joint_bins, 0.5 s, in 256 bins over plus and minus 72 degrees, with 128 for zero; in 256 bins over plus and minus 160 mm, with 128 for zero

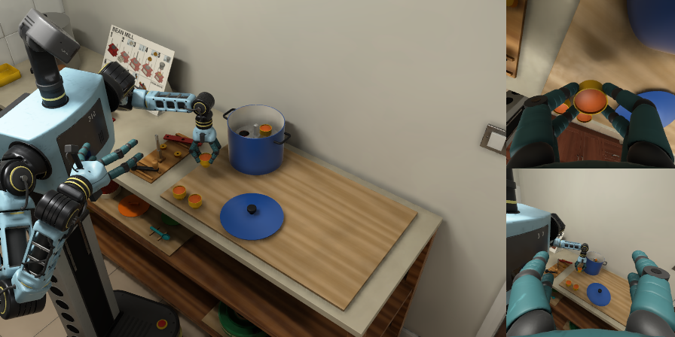R joints 24 38 15 135 129 -80 52, 295 -119 591, -7 99 -10, 96 10 27, 112, tips 19 -66 131, 19 66 131, -19 66 131, -19 -66 131. L joints -39 33 33 122 -128 94 9, 258 423 133, 3 -13 -99, 97 24 0, 31, tips 19 23 130, 19 -23 131, -19 -23 130, -19 23 131. Torso joints 901. Base. Camera 934 -869 1363, -26 70 -66, 94 35 0

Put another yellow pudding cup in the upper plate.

128 128 128 128 128 128 128 255 128 128 128 128 128 128 128 128 128 128 128 128 139 161 137 112 153 134 166 36 128 128 128 128 128 128 128 128 128 128 128 128 129 128 128 128
